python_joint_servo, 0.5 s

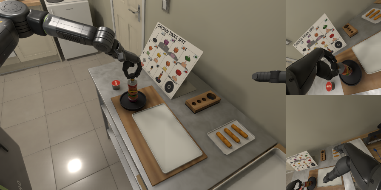R joints 91 56 -42 98 -98 90 -84, 505 -258 504, 28 77 -57, 81 -51 -29, 96, tips 15 -12 123, 21 106 124, 4 106 125, -13 107 122, -28 104 102. L joints 108 51 -115 100 70 -51 52, 546 245 194, 0 0 -100, -99 11 0, 23, tips 16 -27 124, 24 -65 125, 7 -66 125, -10 -40 58, -21 -40 53. Torso joints 389. Camera 189 -271 675, 45 55 -70, 78 -62 2
right.servo_j([1.582, 0.982, -0.724, 1.705, -1.712, 1.566, -1.463])
right.gripper.move(0.096)
right.move_thumb(0.015, -0.012, 0.123)
right.move_index(0.021, 0.106, 0.124)
right.move_middle(0.004, 0.106, 0.125)
right.move_ring(-0.013, 0.107, 0.122)
right.move_little(-0.028, 0.104, 0.102)
left.servo_j([1.889, 0.896, -2.006, 1.750, 1.225, -0.899, 0.909])
left.gripper.move(0.023)
left.move_thumb(0.016, -0.027, 0.124)
left.move_index(0.024, -0.065, 0.125)
left.move_middle(0.007, -0.066, 0.125)
left.move_ring(-0.010, -0.040, 0.058)
left.move_little(-0.021, -0.040, 0.053)
torso.move(0.389)

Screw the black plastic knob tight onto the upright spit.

right.servo_j([1.584, 0.979, -0.725, 1.702, -1.713, 1.567, -1.464])
left.servo_j([1.694, 0.930, -1.751, 1.486, 1.887, -0.888, -0.411])
left.gripper.move(0.008)
left.move_thumb(0.015, -0.037, 0.121)
left.move_index(0.023, -0.061, 0.124)
left.move_middle(0.006, -0.061, 0.123)
left.move_ring(-0.011, -0.042, 0.056)
left.move_little(-0.021, -0.042, 0.051)
